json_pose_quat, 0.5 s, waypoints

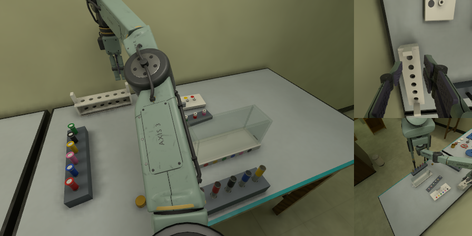R 800 348 164, 0 0 -100, -92 -40 0, 40. Base. Head 10 43. Camera 237 14 485, 72 13 -69, 17 -98 0
{"arm": {"position": [0.800, 0.348, 0.164], "rotation": [0.000, 0.835, -0.550, -0.002], "gripper": 0.040}, "base": [0.000, 0.000, 0.000], "head": [0.174, 0.756]}

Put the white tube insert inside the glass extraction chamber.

{"arm": {"position": [0.806, 0.357, 0.160], "rotation": [-0.002, 0.797, -0.605, 0.000]}}
